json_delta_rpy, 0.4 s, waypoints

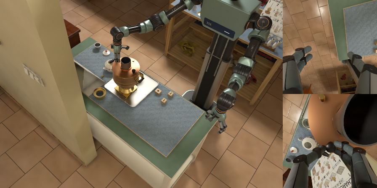R 589 -498 310, 0 0 -100, 81 58 0, 19, tips 0 -18 144, 12 18 146, -12 17 146. L 661 332 381, 1 1 -100, -27 -96 -1, 92, tips 0 55 145, 12 -55 146, -12 -54 147. Base. Camera 1549 466 1664, -48 -37 -80, -64 77 4

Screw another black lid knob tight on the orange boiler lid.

{"right": {"position": {"x": -0.8, "y": 1.2, "z": 0.6}, "rotation": {"roll": 0.0, "pitch": 0.1, "yaw": -45.6}, "grip": 0.03, "thumb": {"thumb_x": 0.0, "thumb_y": 5.3, "thumb_z": -1.2}, "index": {"index_x": 0.0, "index_y": -4.5, "index_z": -1.1}, "middle": {"middle_x": 0.0, "middle_y": -4.3, "middle_z": -1.1}}, "left": {"position": {"x": -0.3, "y": 0.7, "z": -0.1}, "rotation": {"roll": -0.3, "pitch": 0.3, "yaw": 0.5}, "thumb": {"thumb_x": 0.0, "thumb_y": 0.5, "thumb_z": 0.0}, "index": {"index_x": 0.0, "index_y": -0.2, "index_z": 0.2}, "middle": {"middle_x": 0.0, "middle_y": -0.5, "middle_z": 0.0}}, "base": {"forward": 0.0, "left": -0.2, "turn_left": 0.0}}
